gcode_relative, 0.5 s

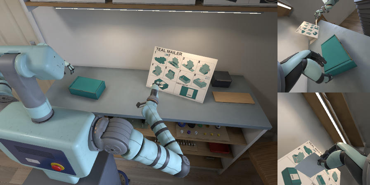R 493 -337 171, 87 -13 -47, 47 -7 88, 0, tips 14 35 104, 20 41 105, 4 45 104. L 551 296 140, -1 0 -100, -23 97 0, 34, tips 13 -16 104, 18 -63 105, 4 -63 105. Base. Camera -216 -374 820, 69 15 -71, 19 -98 -1

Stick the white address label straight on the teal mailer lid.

T1 G91 G1 X33.9 Y112.1 Z-0.1 A0.3 B0.0 C1.5 S0.5
T2 G91 G1 X0.2 Y0.6 Z-0.2 A0.0 B0.0 C0.0 S33.9
